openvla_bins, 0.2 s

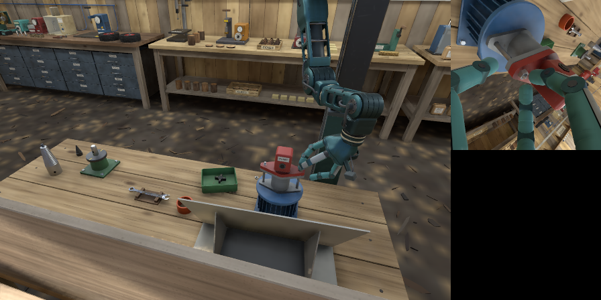R 245 49 775, -64 46 61, -68 -71 -17, 32, tips 0 -47 153, 12 7 152, -12 7 152. Base. Camera 692, -1 -83 -56

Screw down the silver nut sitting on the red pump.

127 127 131 126 57 79 56 128 128 128 128 128 128 128 128 128 128 128 128
